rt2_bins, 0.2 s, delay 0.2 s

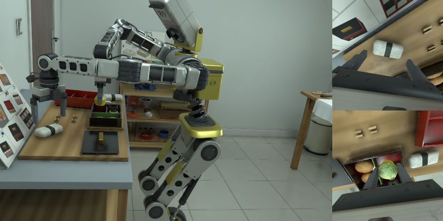R 417 24 107, 0 0 -100, -5 -100 0, 49. L 604 225 92, 0 0 -100, -72 -69 0, 110. Base. Camera 439 1413 537, -22 -92 -32, -98 20 10

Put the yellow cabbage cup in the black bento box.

0 128 128 117 128 128 128 154 128 128 128 128 128 128 1 128 128 128
